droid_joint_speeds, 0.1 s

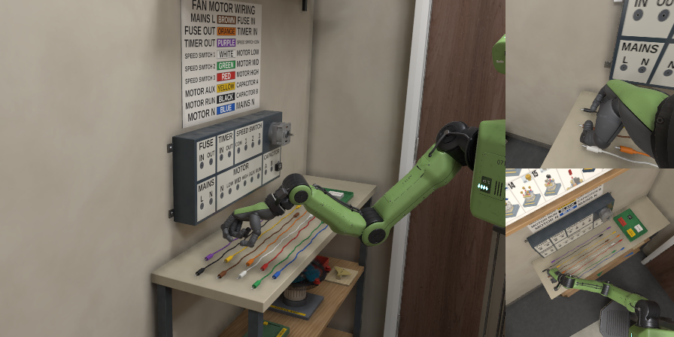R joints 33 19 92 -76 60, 680 -325 94, 47 23 -85, 58 -81 10, 11, tips 17 28 106, 17 65 108, 6 43 74, -10 40 66. Torso joints 664. Base. Camera 1197 857 647, -42 -87 -25, -91 42 2

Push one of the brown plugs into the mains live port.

[-0.06, -0.01, -0.13, 0.10, 0.05, 0.88, 0.000, 0.000, 0.000, 0.000, 0.000, 0.000, 0.000, 0.000, 0.000, 0.000, 0.000, 0.000, 0.000, 0.000, 0.000, 0.00]
